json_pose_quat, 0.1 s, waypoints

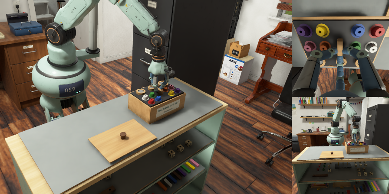R 463 287 929, 3 4 -100, -44 -90 -5, 11, tips 0 -15 146, 12 6 146, -11 5 145. Base. Camera 1250 -403 1506, -67 53 -52, 59 81 6
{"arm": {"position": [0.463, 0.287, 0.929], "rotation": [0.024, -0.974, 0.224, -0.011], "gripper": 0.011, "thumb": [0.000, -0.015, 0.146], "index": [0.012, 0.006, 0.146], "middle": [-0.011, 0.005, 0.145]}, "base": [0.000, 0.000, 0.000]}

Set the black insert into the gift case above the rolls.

{"arm": {"position": [0.463, 0.287, 0.928], "rotation": [0.023, -0.974, 0.224, -0.010], "gripper": 0.000, "thumb": [0.002, 0.005, 0.134], "index": [-0.006, -0.014, 0.129], "middle": [-0.001, -0.002, 0.138]}, "base": [0.000, -0.001, 0.000]}
